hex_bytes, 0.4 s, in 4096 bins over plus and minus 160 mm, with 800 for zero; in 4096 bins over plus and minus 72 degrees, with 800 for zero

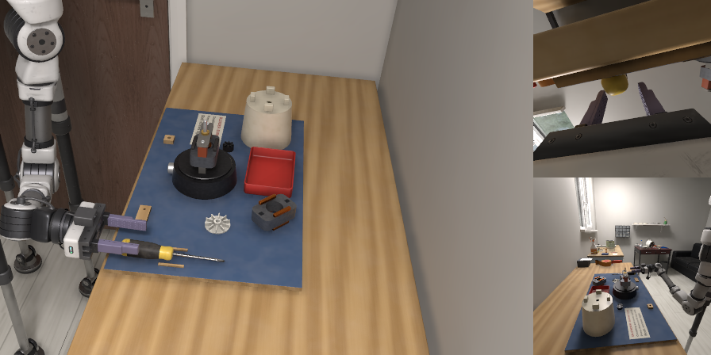R -191 770 780, 100 6 -5, 5 1 100, 55. Base. Camera 827, 5 61 79, 100 -8 0

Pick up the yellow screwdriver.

9377F980080E7FE8007F6800800800
